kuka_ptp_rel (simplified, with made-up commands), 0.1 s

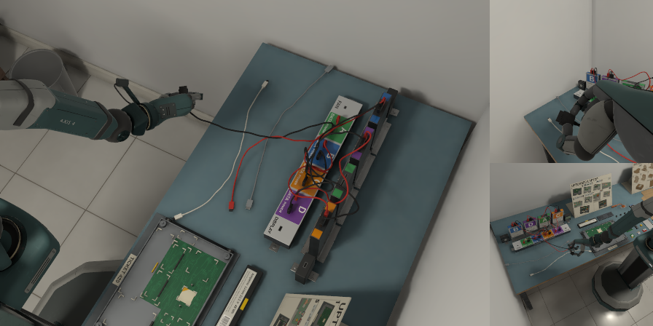R joints 23 22 130 -31 57, 593 -184 254, 68 26 -68, 42 -90 7, 10, tips 18 29 107, 18 63 108, 6 45 63. Torso joints 686. Base. Camera 8 -760 1431, 36 26 -89, 46 -88 -7

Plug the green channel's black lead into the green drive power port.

PTP_REL {A1 0.99, A2 2.19, A3 -4.60, A4 3.33, A5 -0.87}
GRIP(0.0)
